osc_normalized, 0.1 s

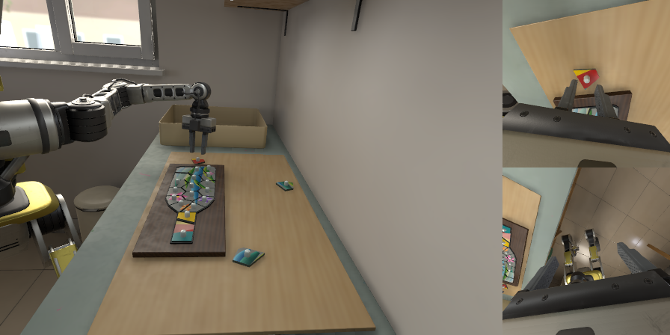R 320 -118 331, 0 0 -100, 0 -100 0, 110. L 27 582 57, 6 -11 -99, 88 48 0, 33. Base. Camera 856 -6 431, -63 67 -39, 70 71 7

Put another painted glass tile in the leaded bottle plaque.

[0.000, 0.000, 0.000, 0.000, 0.000, 0.000, -1.00, 0.003, 0.000, -0.022, 0.000, 0.000, 0.000, 0.39, 0.000, 0.000, 0.000]
